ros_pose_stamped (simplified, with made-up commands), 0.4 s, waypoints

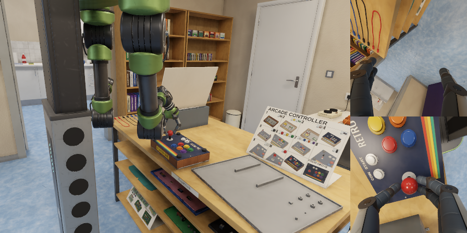R 438 154 904, -2 0 -100, -97 25 1, 31, tips 0 -24 144, 12 24 146, -12 24 147. L 165 595 941, 16 53 -83, -85 -36 -39, 126, tips 0 75 145, 12 -74 147, -12 -74 147. Base. Camera -236 -837 1366, 55 78 -29, 82 -57 4
right_pose: {position: {x: 0.4382, y: 0.1539, z: 0.9036}, orientation: {x: 0.612, y: -0.791, z: -0.003, w: 0.007}}
right_gripper: {position: 0.0312}
right_thumb: {thumb_x: 0.0000, thumb_y: -0.0241, thumb_z: 0.1445}
right_index: {index_x: 0.0115, index_y: 0.0244, index_z: 0.1463}
right_middle: {middle_x: -0.0115, middle_y: 0.0240, middle_z: 0.1466}
left_pose: {position: {x: 0.1654, y: 0.5952, z: 0.9408}, orientation: {x: -0.820, y: 0.494, z: 0.070, w: 0.279}}
left_gripper: {position: 0.1261}
left_thumb: {thumb_x: 0.0000, thumb_y: 0.0752, thumb_z: 0.1454}
left_index: {index_x: 0.0115, index_y: -0.0741, index_z: 0.1465}
left_middle: {middle_x: -0.0115, middle_y: -0.0741, middle_z: 0.1465}
base: {forward: 0.0000, left: 0.0000, turn_left: 0.000}

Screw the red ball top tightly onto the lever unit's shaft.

right_pose: {position: {x: 0.4398, y: 0.1545, z: 0.9045}, orientation: {x: 0.858, y: -0.513, z: 0.001, w: -0.001}}
right_gripper: {position: 0.0196}
right_thumb: {thumb_x: 0.0000, thumb_y: -0.0156, thumb_z: 0.1427}
right_index: {index_x: 0.0115, index_y: 0.0172, index_z: 0.1442}
right_middle: {middle_x: -0.0115, middle_y: 0.0159, middle_z: 0.1446}
left_pose: {position: {x: 0.1656, y: 0.5956, z: 0.9406}, orientation: {x: -0.820, y: 0.494, z: 0.070, w: 0.279}}
base: {forward: 0.0001, left: 0.0002, turn_left: 0.000}
